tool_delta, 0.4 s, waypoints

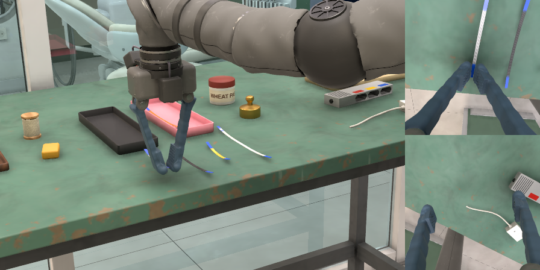R 218 284 1288, 0 100 0, 34 0 94, 124. L -72 400 1013, 0 100 0, 91 0 41, 5. Camera 429, -1 33 94, 100 4 0

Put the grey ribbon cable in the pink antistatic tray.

L564538460500511497502
